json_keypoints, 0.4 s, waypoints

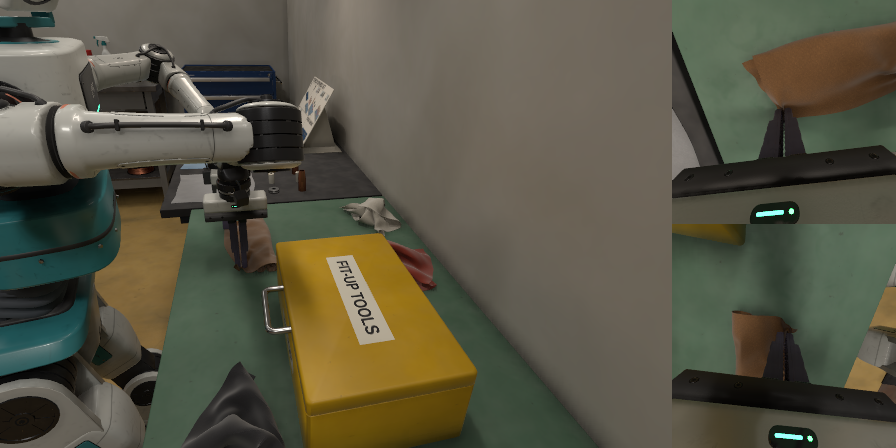R 358 5 14, -1 0 -100, -98 20 1, 4. L 369 207 14, 0 1 -100, -21 -98 -1, 4. Base. Camera 215 -765 511, 40 79 -46, 90 -43 3
{"right": {"points": [358.6, 4.9, 133.5, 369.2, 2.4, 13.5, 346.1, 7.2, 13.6]}, "left": {"points": [368.5, 205.9, 133.7, 366.5, 194.8, 13.6, 371.4, 218.3, 13.8]}, "base": [0.0, 0.0, 0.000]}

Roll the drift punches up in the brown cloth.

{"right": {"points": [362.6, 2.9, 131.5, 371.5, 0.6, 11.5, 352.0, 4.6, 11.6]}, "left": {"points": [367.1, 201.9, 133.7, 364.9, 189.7, 13.6, 370.4, 215.4, 13.8]}}
